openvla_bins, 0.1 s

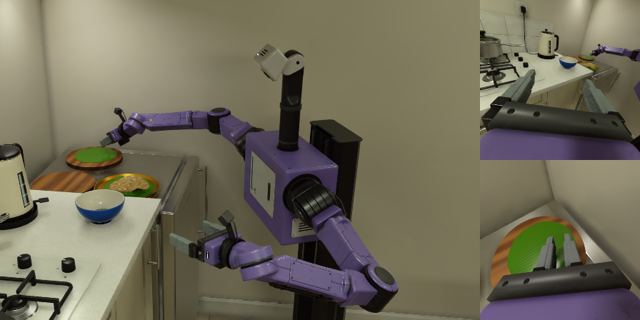R -564 -74 2432, -74 34 58, 50 -31 81, 19. L -116 175 1368, -73 -22 65, 69 -20 70, 94. Base. Camera 928, 3 -93 -38

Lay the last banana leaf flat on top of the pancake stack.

126 132 131 128 128 128 53 128 128 128 128 128 128 255 128 128 128
